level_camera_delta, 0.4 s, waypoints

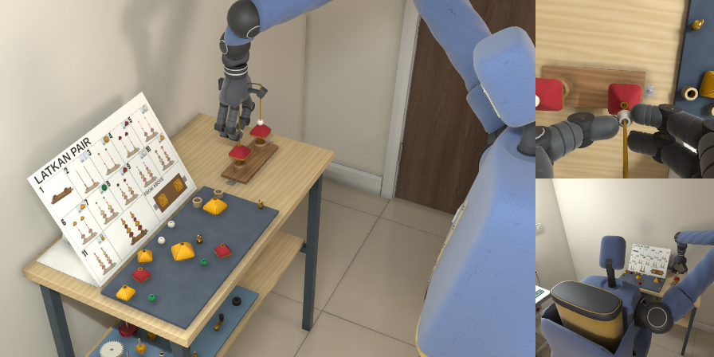R -76 1050 1602, 0 100 -1, -46 -1 -89, 9, tips 0 -17 159, 15 15 161, -15 13 160. Base. Camera 1945, 0 60 80, 100 -1 0

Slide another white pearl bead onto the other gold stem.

R500500500500499500509t500495500i500505500m500505500 B500500500
